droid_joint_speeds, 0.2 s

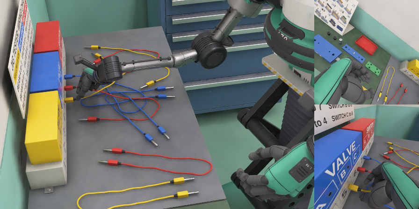R joints 27 12 -3 79 -32 -82 117, 588 -418 60, 54 -15 -83, -27 -96 0, 11, tips 15 29 124, 15 65 125, 7 44 74, -10 40 65, -22 40 58. L joints 53 112 -52 127 119 -35 63, 422 304 318, 14 -81 -57, -81 -42 40, 25, tips 15 -26 124, 21 -67 126, 4 -67 125, -12 -68 122, -27 -69 109. Torso joints 271. Base. Camera 804 769 939, -30 -72 -62, -91 41 -3

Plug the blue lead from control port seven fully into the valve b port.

[-0.24, 0.03, 0.12, 0.50, -0.08, -0.53, 0.17, 0.85, 0.000, 0.000, 0.000, 0.000, 0.000, 0.000, 0.000, 0.000, 0.000, 0.000, 0.000, 0.000, 0.000, 0.000, 0.000, -0.01, -0.01, 0.01, -0.01, -0.01, -0.01, 0.01, 0.73, 0.000, 0.000, 0.000, 0.000, 0.000, 0.000, 0.000, 0.000, 0.000, 0.000, 0.000, 0.000, 0.000, 0.000, 0.000, -0.001, -0.002, 0.001, 0.00]
